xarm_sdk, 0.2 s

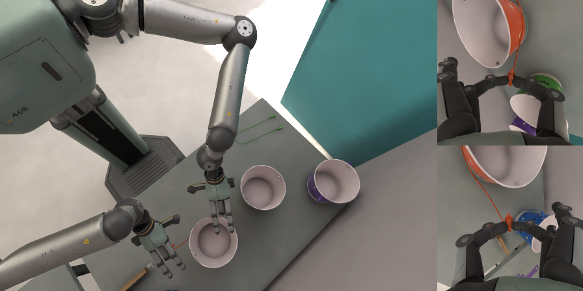R 566 -32 173, 55 -3 -84, 82 -20 54, 4, tips 0 -12 129, 23 77 145, 0 9 131, -23 78 145. L 581 190 178, 49 -19 -85, -66 55 -51, 5, tips 0 13 129, 23 -91 138, 0 -10 131, -23 -92 137. Base. Camera 639 126 1029, -26 22 -94, 65 76 -1
right.set_servo_cartesian([566.5, -32.4, 173.2, 147.2, -4.7, 79.6])
right.set_gripper_position(27)
right.move_thumb(0.0, -12.2, 129.1)
right.move_index(23.0, 77.2, 144.7)
right.move_middle(0.0, 9.5, 130.7)
right.move_ring(-23.0, 77.6, 145.3)
left.set_servo_cartesian([581.2, 190.4, 177.7, -149.2, 8.5, -124.7])
left.set_gripper_position(31)
left.move_thumb(0.0, 12.7, 129.0)
left.move_index(23.0, -90.7, 138.1)
left.move_middle(0.0, -9.6, 130.8)
left.move_ring(-23.0, -92.1, 137.4)
base.move(0.0, 0.0, 0.0)

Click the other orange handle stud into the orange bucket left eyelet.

right.set_servo_cartesian([590.6, -21.7, 172.3, 146.4, -5.8, 78.2])
right.set_gripper_position(0)
right.move_thumb(0.0, 9.8, 111.0)
right.move_index(23.0, 77.3, 144.6)
right.move_middle(0.0, -23.4, 98.8)
right.move_ring(-23.0, 77.3, 145.5)
left.set_servo_cartesian([618.3, 217.2, 179.0, -143.4, -0.4, -109.8])
left.set_gripper_position(0)
left.move_thumb(0.0, 0.7, 120.9)
left.move_index(23.0, -88.7, 139.1)
left.move_middle(0.0, 10.4, 116.8)
left.move_ring(-23.0, -89.2, 138.8)
base.move(0.0, -0.1, 0.0)
